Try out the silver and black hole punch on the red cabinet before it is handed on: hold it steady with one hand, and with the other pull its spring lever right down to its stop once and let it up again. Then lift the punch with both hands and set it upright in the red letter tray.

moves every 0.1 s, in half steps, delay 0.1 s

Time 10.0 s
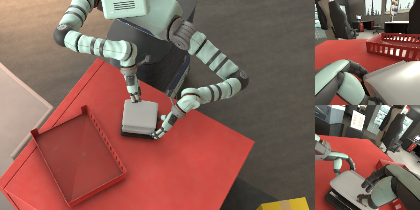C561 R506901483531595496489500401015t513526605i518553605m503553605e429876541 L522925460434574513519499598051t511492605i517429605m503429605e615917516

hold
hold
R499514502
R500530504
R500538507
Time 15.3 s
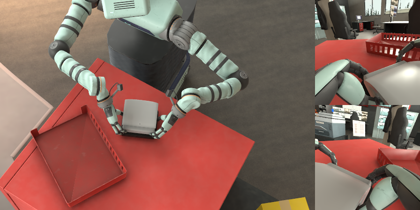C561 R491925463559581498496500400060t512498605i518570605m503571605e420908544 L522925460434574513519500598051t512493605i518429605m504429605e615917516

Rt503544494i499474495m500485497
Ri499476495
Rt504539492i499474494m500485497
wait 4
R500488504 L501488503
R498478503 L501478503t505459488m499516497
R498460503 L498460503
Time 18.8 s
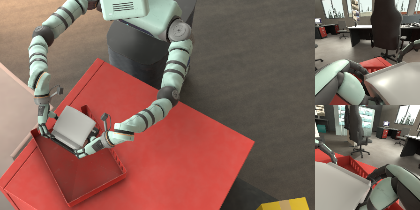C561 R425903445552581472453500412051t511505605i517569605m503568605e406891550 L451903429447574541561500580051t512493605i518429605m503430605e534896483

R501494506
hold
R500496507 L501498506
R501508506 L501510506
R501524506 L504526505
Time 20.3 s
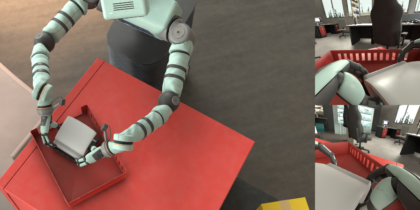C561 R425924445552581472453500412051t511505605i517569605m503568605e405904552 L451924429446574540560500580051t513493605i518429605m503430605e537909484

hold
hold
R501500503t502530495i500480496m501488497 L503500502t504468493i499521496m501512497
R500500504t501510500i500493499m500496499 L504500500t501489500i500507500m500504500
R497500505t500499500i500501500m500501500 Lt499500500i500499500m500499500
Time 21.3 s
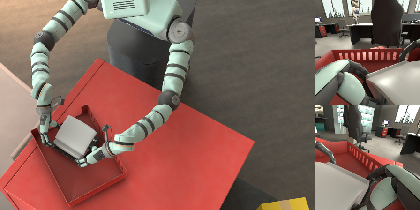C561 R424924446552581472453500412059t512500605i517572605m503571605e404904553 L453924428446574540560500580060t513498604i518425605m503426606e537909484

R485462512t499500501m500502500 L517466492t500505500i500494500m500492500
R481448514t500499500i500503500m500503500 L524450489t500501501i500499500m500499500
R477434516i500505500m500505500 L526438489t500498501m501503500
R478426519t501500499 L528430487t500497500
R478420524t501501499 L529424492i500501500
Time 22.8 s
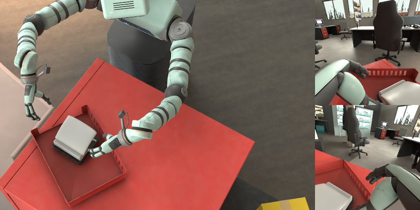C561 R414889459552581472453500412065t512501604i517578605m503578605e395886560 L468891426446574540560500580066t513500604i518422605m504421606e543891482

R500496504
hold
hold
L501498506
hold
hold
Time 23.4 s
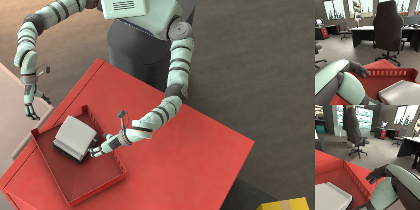C561 R414889459552581472453500412065t512501604i517578605m503578605e395886560 L468891426446574540560500580066t513500604i518422605m504421606e543891482

L502496504
hold
hold
hold
hold
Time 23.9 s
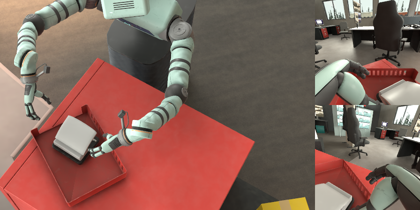C561 R414889459552581472453500412065t512501604i517578605m503578605e395886560 L468891426446574540560500580066t513500604i518422605m504421606e543891482

hold
hold
hold
hold
hold
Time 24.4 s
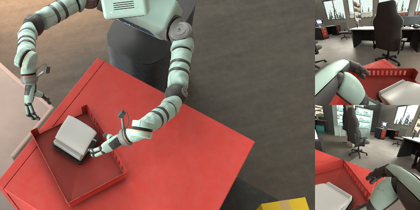C561 R414889459552581472453500412065t512501604i517578605m503578605e395886560 L468891426446574540560500580066t513500604i518422605m504421606e543891482

done
